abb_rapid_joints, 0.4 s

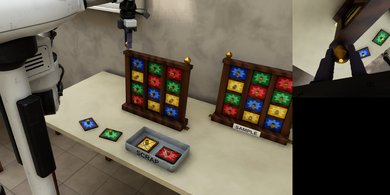R joints -51 113 90 73 -112 -97 -166, 817 126 342, 0 0 -100, -60 -80 0, 26. Torso joints 650. Base. Camera -96 -553 697, 74 46 -49, 54 -84 2
MoveAbsJ [-50.8,113.0,90.3,72.6,-112.1,-96.7,-166.2], vmax, fine, tool0;
g_MoveTo 25.7;
Set_torso [650.0];
Set_base [0.0,0.0,0.0];

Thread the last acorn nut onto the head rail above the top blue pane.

MoveAbsJ [-51.1,112.3,90.5,73.5,-111.5,-96.0,-166.6], vmax, fine, tool0;
g_MoveTo 0.0;
